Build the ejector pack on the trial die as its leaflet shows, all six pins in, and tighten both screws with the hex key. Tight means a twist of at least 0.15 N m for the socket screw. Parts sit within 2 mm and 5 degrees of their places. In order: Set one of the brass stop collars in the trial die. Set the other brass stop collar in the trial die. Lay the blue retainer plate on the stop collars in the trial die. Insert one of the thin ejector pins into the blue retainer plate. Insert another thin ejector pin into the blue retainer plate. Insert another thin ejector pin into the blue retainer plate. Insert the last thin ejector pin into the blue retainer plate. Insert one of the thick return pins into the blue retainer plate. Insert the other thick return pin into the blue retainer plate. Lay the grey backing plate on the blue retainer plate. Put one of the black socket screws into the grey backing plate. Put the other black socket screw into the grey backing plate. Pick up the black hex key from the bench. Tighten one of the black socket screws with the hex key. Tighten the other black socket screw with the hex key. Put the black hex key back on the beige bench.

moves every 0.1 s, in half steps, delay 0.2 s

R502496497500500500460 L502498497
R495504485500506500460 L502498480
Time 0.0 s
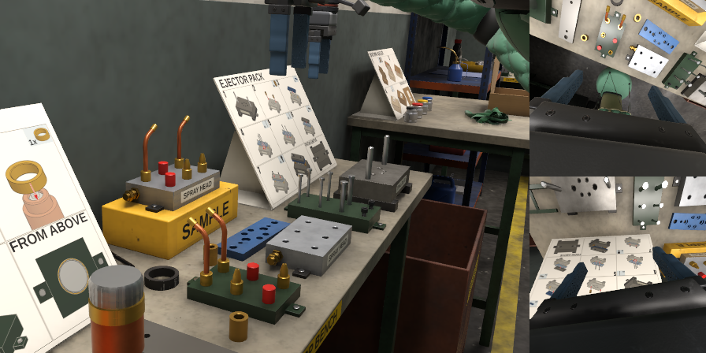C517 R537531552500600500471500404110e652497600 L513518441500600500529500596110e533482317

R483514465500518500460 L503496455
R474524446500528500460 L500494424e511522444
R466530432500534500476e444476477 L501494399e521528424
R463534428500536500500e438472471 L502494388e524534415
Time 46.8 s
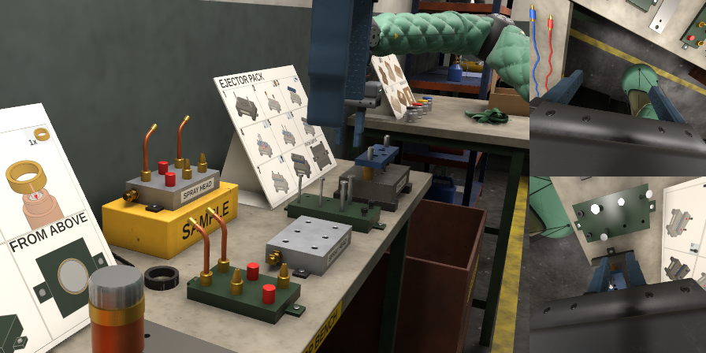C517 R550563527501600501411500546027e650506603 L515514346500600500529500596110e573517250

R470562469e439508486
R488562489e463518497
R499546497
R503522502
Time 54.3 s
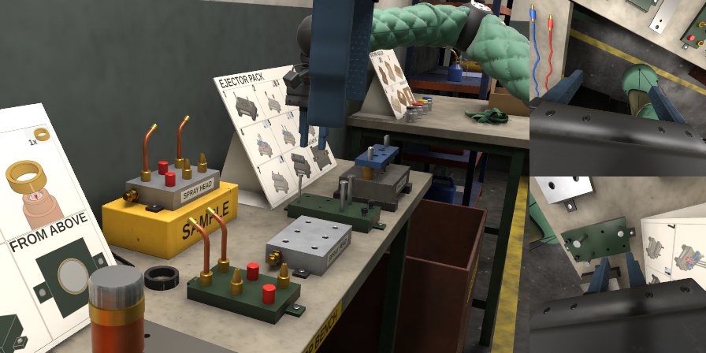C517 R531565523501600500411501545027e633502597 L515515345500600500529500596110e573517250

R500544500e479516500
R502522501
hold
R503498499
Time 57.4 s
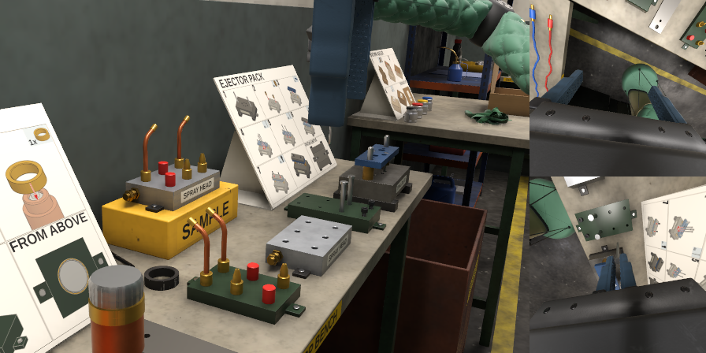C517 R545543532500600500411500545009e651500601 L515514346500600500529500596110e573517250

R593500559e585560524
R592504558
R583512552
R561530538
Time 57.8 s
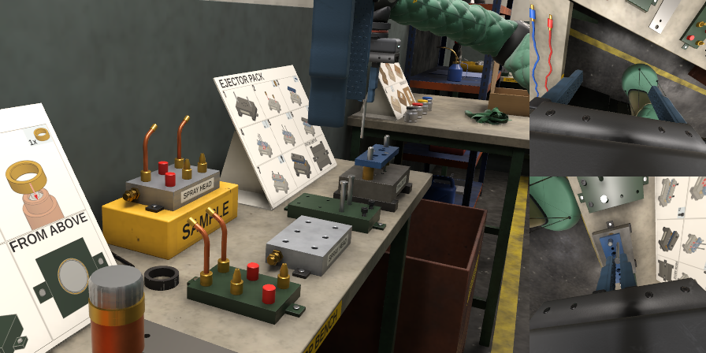C517 R564542545500600500411500545009e671513608 L515514346500600500529500596110e573517250

R535546523
R514546508
R506536501
R503526499
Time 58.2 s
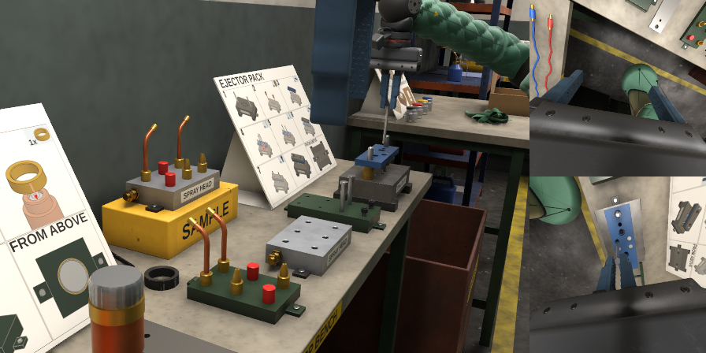C517 R577548553500600500411500545009e684527611 L515514346500600500529500596110e573517250

R503522499
R503514499
hold
hold
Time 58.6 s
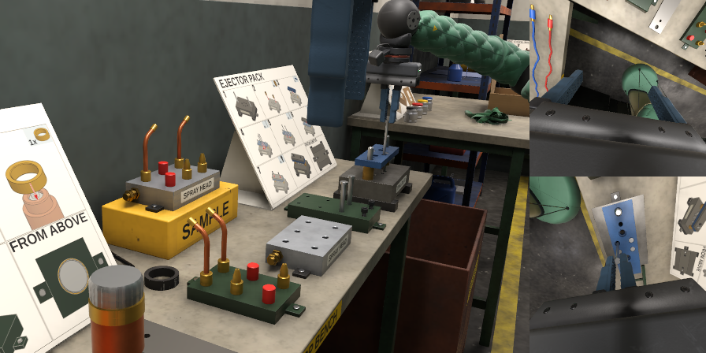C517 R577555554500600500411500545009e685530612 L515514346500600500529500596110e573517250

hold
hold
hold
R500498496
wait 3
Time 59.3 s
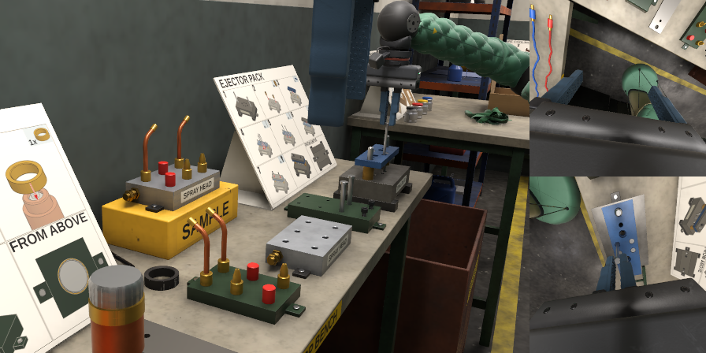C517 R577556554500600500411500545009e685531612 L515514346500600500529500596110e573517250

R503514499e500496500
R503532499
R503544499
R502550501
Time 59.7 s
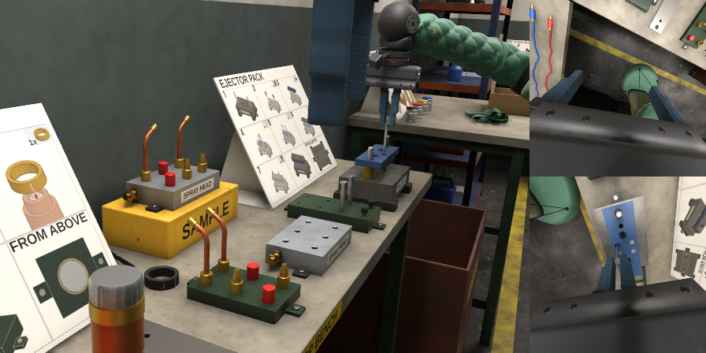C517 R577557553500600500411500545009e685530612 L515514346500600500529500596110e573517250

R502548501
R501544498
R501530498
R503518499499500502515
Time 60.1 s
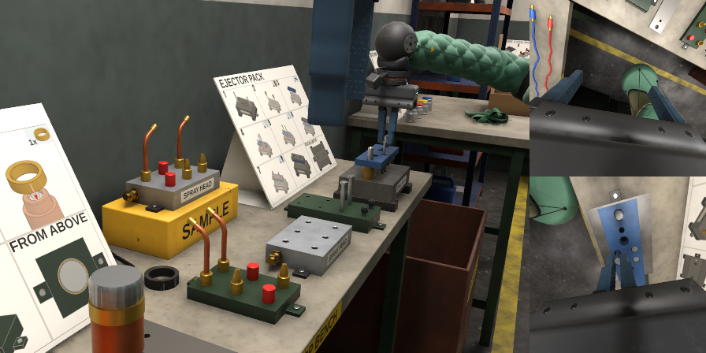C517 R577568554500600500411500545009e687534612 L515514346500600500529500596110e573517250

R503508499
R501500498500500500500
hold
R501494498
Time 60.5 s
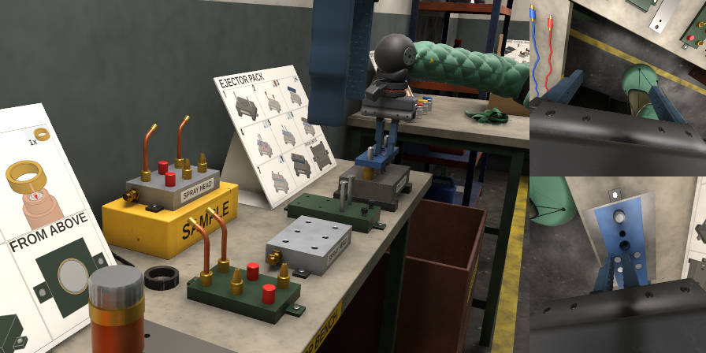C517 R577573554500600500411500545024e687537613 L515514346500600500529500596110e573517250

R501476498
R499456495e483474497
R486450476e466450494
R472456456500500500504
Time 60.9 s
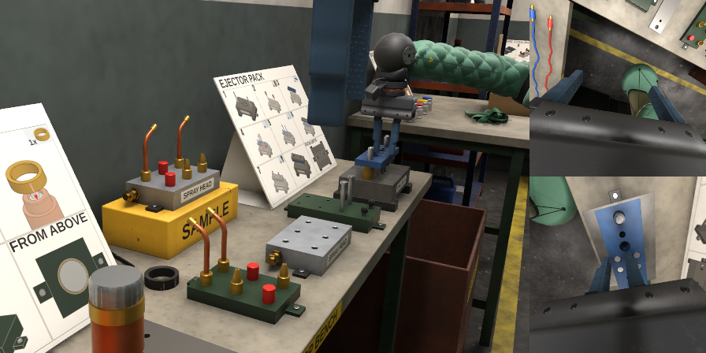C517 R577571553500600500411500545024e687536612 L515514346500600500529500596110e573517250

R455472437
R443488423
R440498417e400426481
R441500418e401428475
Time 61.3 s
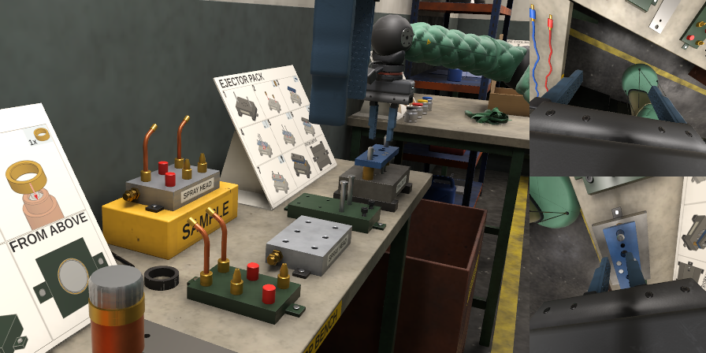C517 R571563545500600500411500545028e677524611 L515514346500600500529500596110e573517250

R446508422e402440473
R452524431e408458475
R467546453e430484485
R483562474e453504494
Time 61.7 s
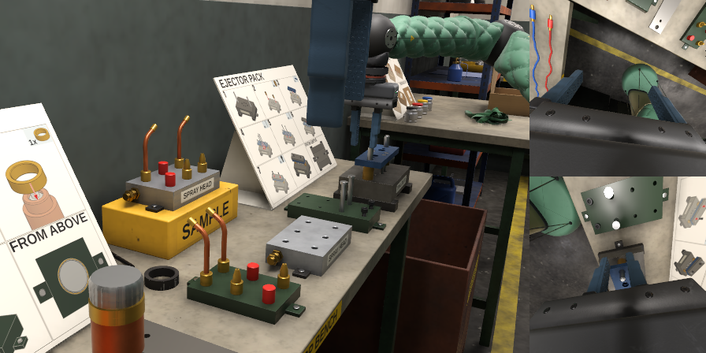C517 R559564528501600500411500545028e657510606 L515515346500600500529500596110e573517250

R495556493e472514500
R501540498
R502520501
hold
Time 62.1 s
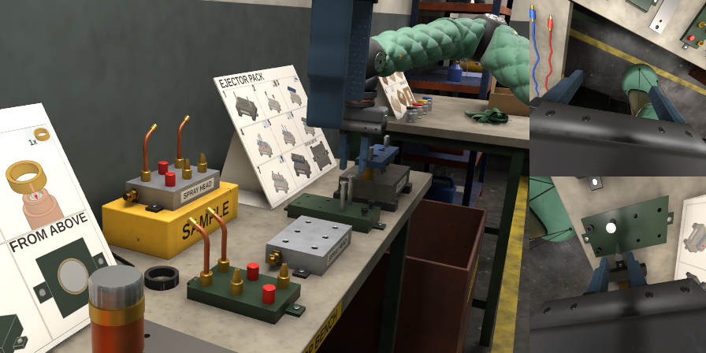C517 R553575520501600500411501545028e648509604 L515515346500600500529500596110e573517250

hold
hold
R503498502
hold
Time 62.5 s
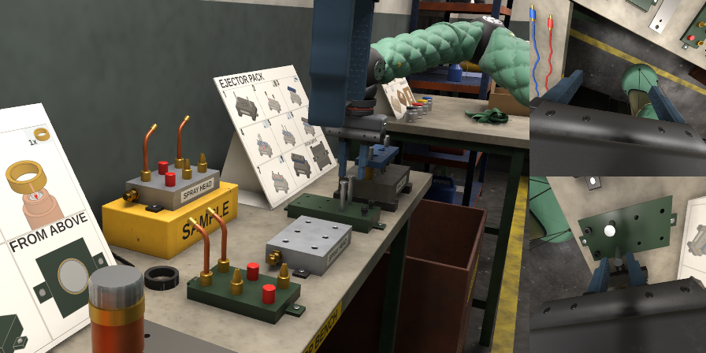C517 R553578520500600500411500545028e647510604 L515514345500600500529500596110e573517250

R505498503
R504498505
hold
hold
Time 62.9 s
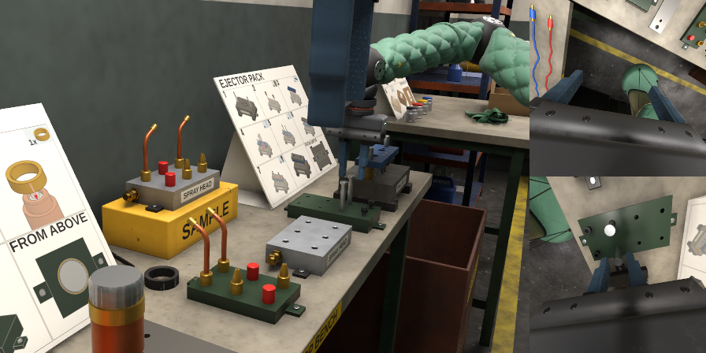C517 R554578520500600500411500545028e647510604 L515514345500600500529500596110e573517250

hold
R503498499500500500472
hold
hold
hold
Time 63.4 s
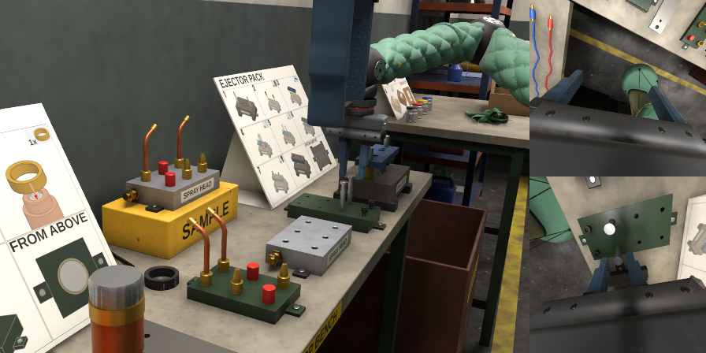C517 R554578521500600500411500545028e647510604 L515514345500600500529500596110e573517250

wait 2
R503486502
R503464502
R503438502e502478492
R503418502e504470489
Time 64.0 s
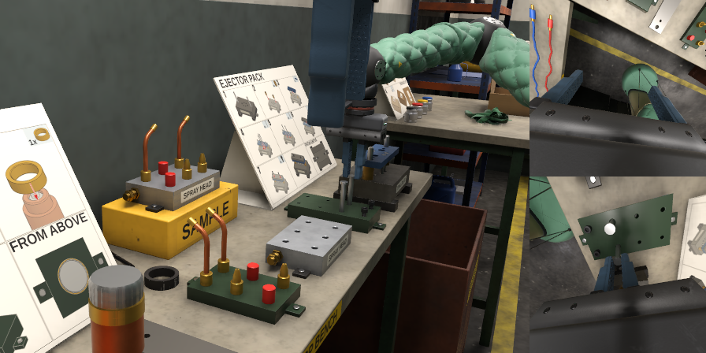C517 R554577521500600500411500545013e648510604 L515515345500600500529500596110e573517250

R507404508e512472491
R514398520e522478494
R525406540e536492502
R537420560e551510511
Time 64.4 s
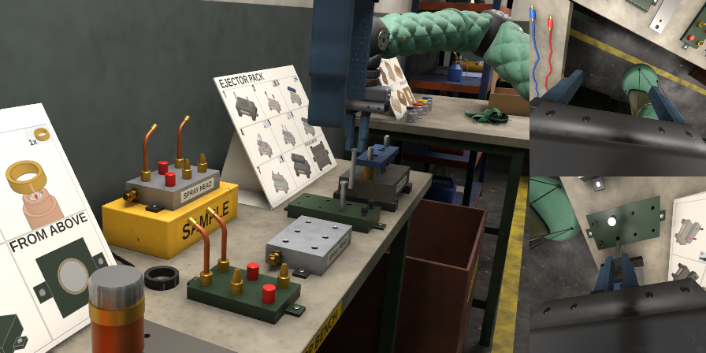C517 R554561521500600500411500545013e651505603 L515515345500600500529500596110e573517250

R547442578e563530518
R554464587e567546520
R558480596e573558521
R559494599e572564519
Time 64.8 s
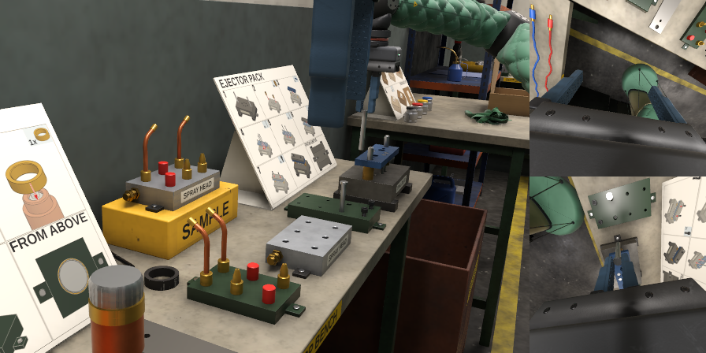C517 R561544533500600500411500545013e663507605 L515514345500600500529500596110e573517250

R557500593e569566517
R556506590e564568514
R544520572
R529542547
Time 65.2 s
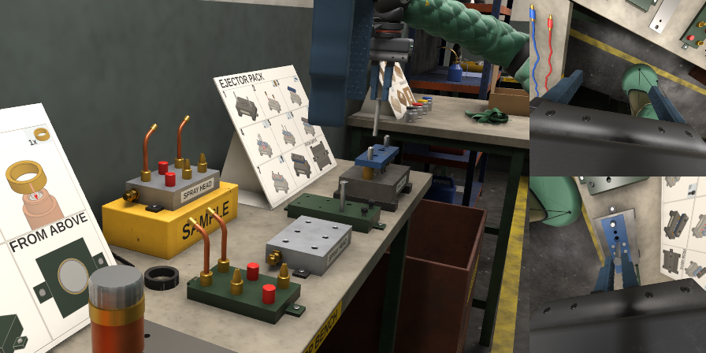C517 R572542553500600499411500545013e680521610 L515514346500600500529500596110e573517250

R516550525
R507540508
R503530499
R502524497
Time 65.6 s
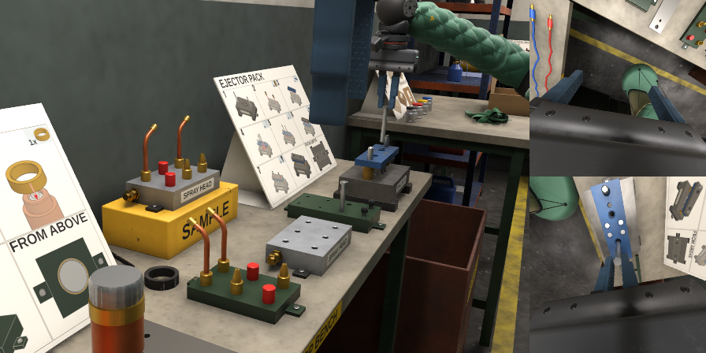C517 R579550565500600500411500545013e689533612 L515514346500600500529500596110e573517250

R501518498
hold
hold
R503496499
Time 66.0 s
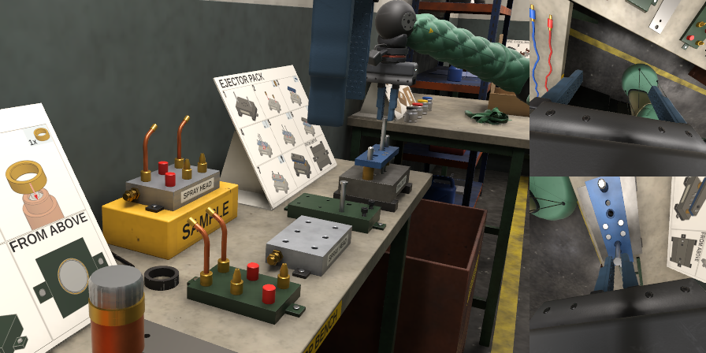C517 R579556565500600500411500545013e690536612 L515514346500600500529500596110e573517250

hold
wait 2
R500496496
hold
hold
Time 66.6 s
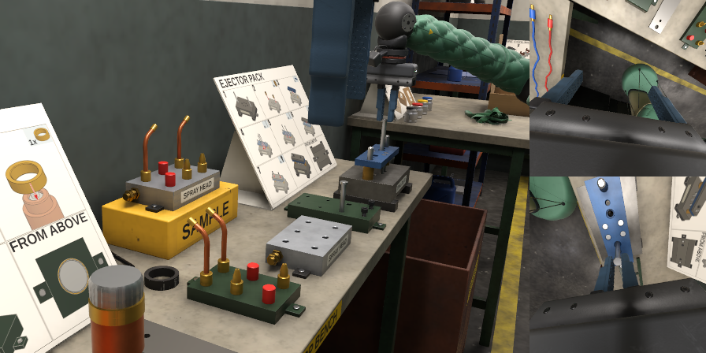C517 R579556565500600500411500545013e690536612 L515514346500600500529500596110e573517250

hold
R501514498
R501532498
R503544499
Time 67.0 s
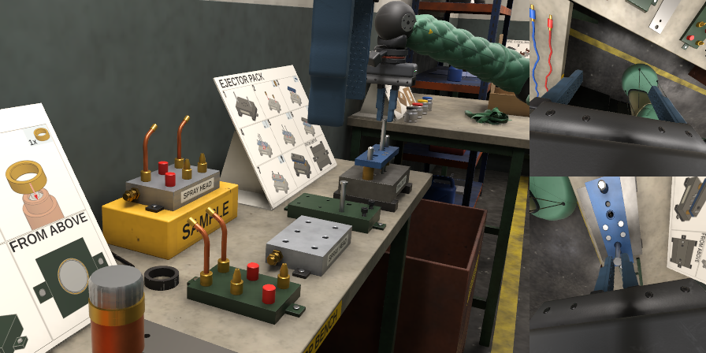C517 R578556565500600500411500545013e690536612 L515514346500600500529500596110e573517250

R503550499
R503548499
R503544499
R503530499
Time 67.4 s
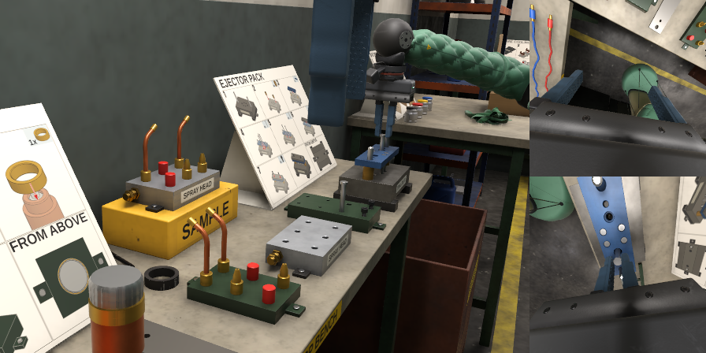C517 R578566564500600500411500545013e691539612 L515514346500600500529500596110e573517250

R501518498502500501514e500494500
R501506498
hold
hold
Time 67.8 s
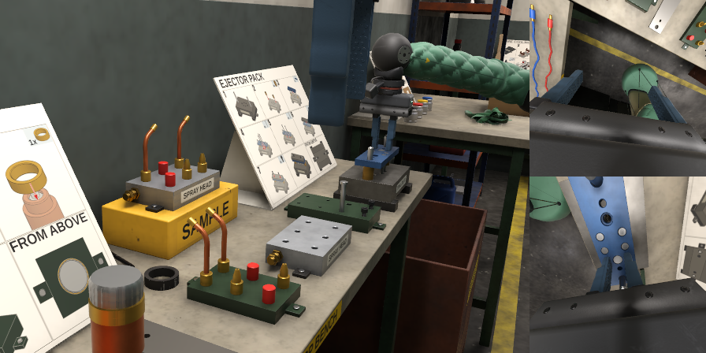C517 R578573564500600500411500545027e692541612 L515514346500600500529500596110e573517250

R503494499
R501476498
R498456492
R488450472
R474456453
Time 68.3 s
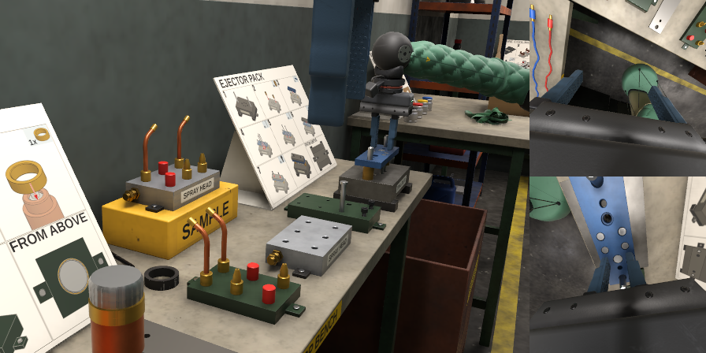C517 R578571564500600501411500545027e692540612 L515514346500600500529500596110e573517250

R461472431
R454488416e421424493
R451496409e415420488
R451496409e410428485
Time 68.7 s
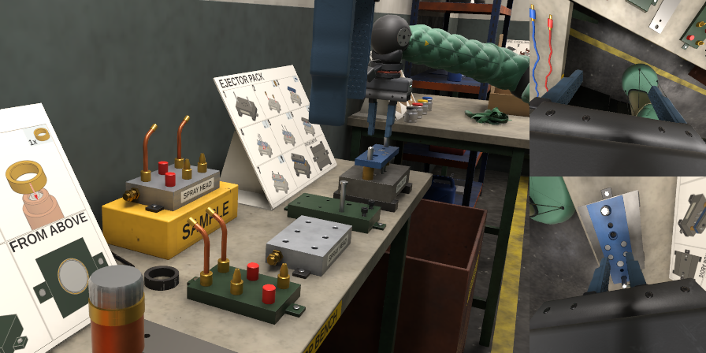C517 R573563555500600501411500545027e683531612 L515514346500600500529500596110e573517250

R451498409e405434480
R450498411e406434475
R452498412e403440472
R452498412e402444469
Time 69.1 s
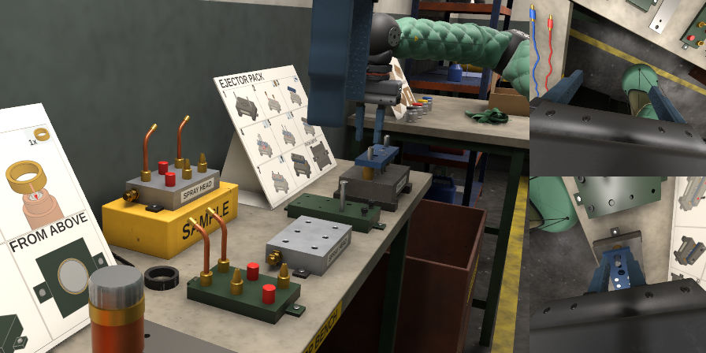C517 R562563536500600501411500545027e665515608 L515514346500600500529500596110e573517250

R456510417e406452467
R460524426e412466468
R472546449e430490478
R484562472e449508492
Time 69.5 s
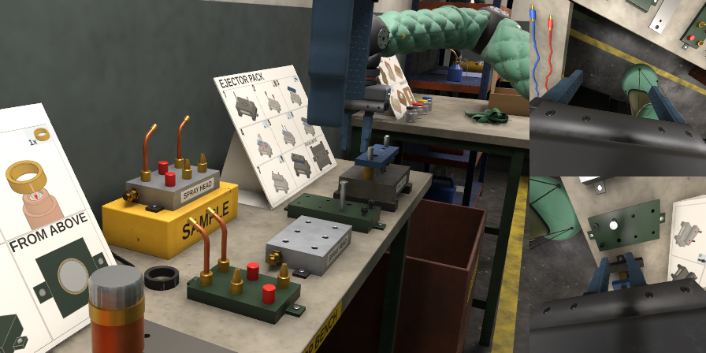C517 R552564517501600501411500545027e646503601 L515514345500600500529500596110e573517250

R494556490e468516500
R501538498e479512500
R504520500
hold
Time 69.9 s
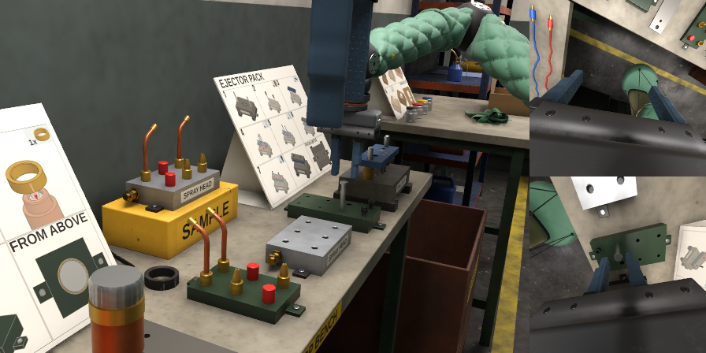C517 R547575509500600501411500545027e635502598 L515514346500600500529500596110e573517250

hold
hold
hold
hold
